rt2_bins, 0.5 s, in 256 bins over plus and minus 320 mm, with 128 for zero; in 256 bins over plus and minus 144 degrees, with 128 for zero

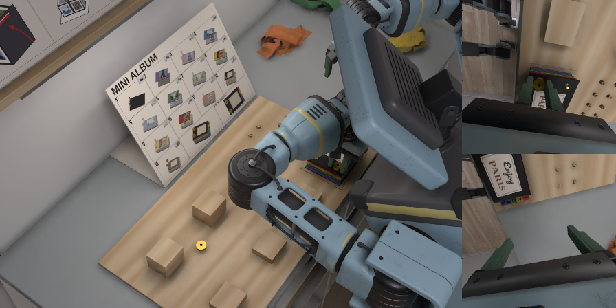R 431 -280 155, 0 -1 -100, 100 0 0, 110. L 342 -84 65, 2 1 -100, 100 -5 2, 24. Base. Camera 15 846 1224, 37 -53 -76, -82 -58 0

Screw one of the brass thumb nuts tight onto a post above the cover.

0 128 128 128 128 128 128 0 128 128 128 128 128 133 165 128 128 128
